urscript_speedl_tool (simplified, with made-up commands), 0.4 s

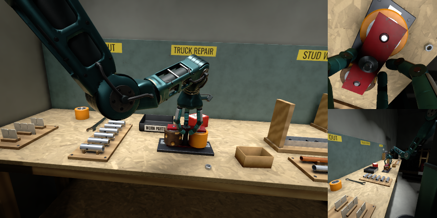R 99 243 561, 0 100 0, -7 0 -100, 42, tips 0 -56 153, 14 8 153, -14 8 153. Base. Camera 335, 1 28 96, 100 -4 0

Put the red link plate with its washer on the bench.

speedl(in_tool([0.000, 0.000, 0.000, 0.00, 0.00, 0.00]), a=5)
rq_move(202)
set_thumb([0.000, -0.004, 0.000])
set_index([-0.019, -0.010, 0.001])
set_middle([0.018, -0.009, 0.001])
set_base([0.000, 0.000, 0.000])
